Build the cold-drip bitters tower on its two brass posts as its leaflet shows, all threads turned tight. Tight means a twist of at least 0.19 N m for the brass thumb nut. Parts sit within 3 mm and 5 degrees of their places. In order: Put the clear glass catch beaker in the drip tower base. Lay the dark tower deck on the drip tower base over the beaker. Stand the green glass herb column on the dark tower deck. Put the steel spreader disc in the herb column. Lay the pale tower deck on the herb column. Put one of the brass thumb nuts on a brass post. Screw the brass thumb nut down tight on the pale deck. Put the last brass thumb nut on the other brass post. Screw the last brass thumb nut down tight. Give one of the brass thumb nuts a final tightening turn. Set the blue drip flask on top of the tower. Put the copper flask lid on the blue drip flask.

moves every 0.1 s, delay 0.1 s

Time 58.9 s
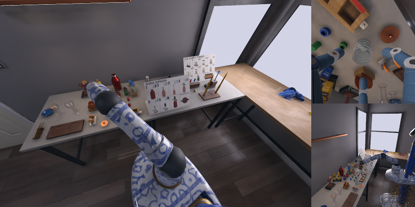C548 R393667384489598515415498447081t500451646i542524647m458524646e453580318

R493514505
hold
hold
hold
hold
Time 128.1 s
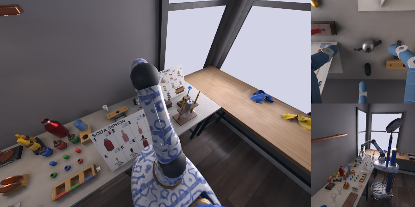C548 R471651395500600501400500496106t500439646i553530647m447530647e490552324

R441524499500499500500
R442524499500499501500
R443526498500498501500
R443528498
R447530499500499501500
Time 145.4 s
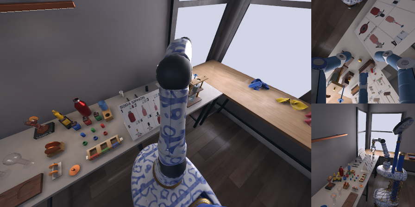C548 R533611391498600503433496574051t500466646i529517647m471517647e513539311

B483529500
B486525500
B489519500
B492514500
B495508500
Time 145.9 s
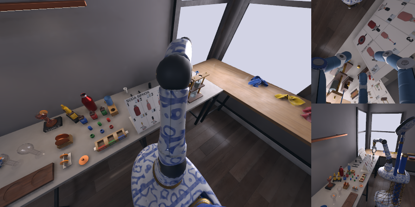C548 R533611391498600503433496574051t500466646i529517647m471517647e513539311

B499504500
B504507500
B511516500
B517527500
B523537500
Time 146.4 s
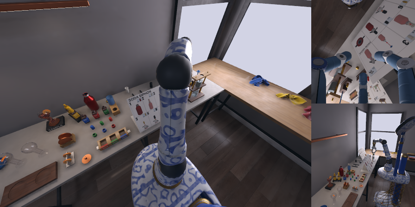C548 R533612391498600503433496574051t500466646i529517647m471517647e514539311

B528544500
B532550500
B535554500
B537557500
B537558500
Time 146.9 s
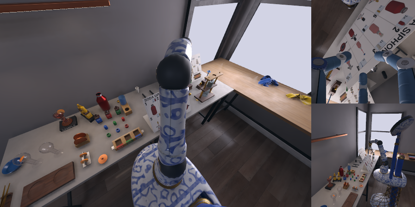C548 R533611391498600503433496574051t500466646i529517647m471517647e516539311

B536556500
B534553500
B532549500
B527542500
B522535500
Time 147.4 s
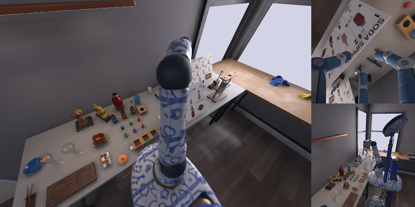C548 R533611391498600503433497574051t500466646i529517647m471517647e513539311

B516525500
B510515500
hold
hold
hold
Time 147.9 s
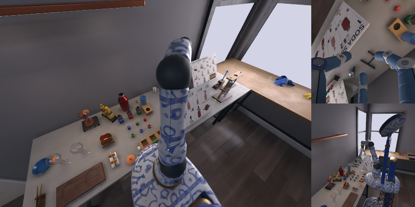C548 R533611391498600503433496574051t500466646i529517647m471517647e512539311

hold
R489506506500504500500
R478512513500509500500
R465519522501514500500
R457524527501517500500
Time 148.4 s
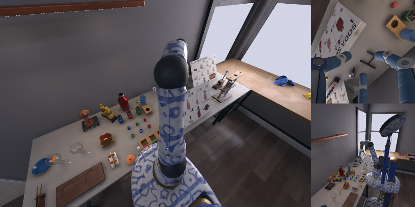C548 R525616396498600503441496581052t500466646i529517647m471517647e509541315

R451527530501520500500
R448529531501522501500
R448529530502524502500
R449529530502527503500
R449528530502530505500
